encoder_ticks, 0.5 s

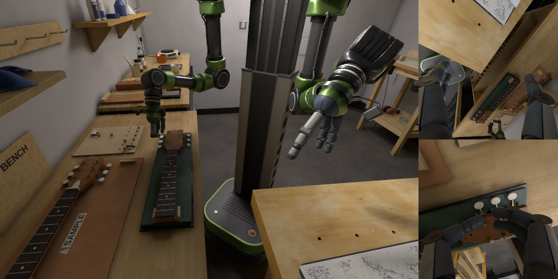R joints 13 -13 121 23 -83 137, 400 -263 80, -10 -6 -99, -84 -53 12, 13, tips 0 -16 129, 12 14 130, -12 15 131. L joints 32 -3 141 40 -92 149, 441 324 273, 27 -10 -96, 91 -31 29, 126, tips 0 75 145, 12 -74 147, -12 -74 147. Torso joints 756. Base. Camera 880 360 557, -67 -49 -56, -58 81 -2
2199,1898,3419,2312,1103,3606,13,0,-16,129,12,14,130,-12,15,131,2410,2009,3649,2506,998,3738,126,0,75,145,12,-74,147,-12,-74,147,756,0,0,2048

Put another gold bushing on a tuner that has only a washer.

2436,2019,3307,2357,1112,3605,13,0,-16,129,12,14,130,-12,15,130,2410,2009,3650,2507,997,3738,126,0,75,145,12,-74,147,-12,-74,147,756,0,0,2048
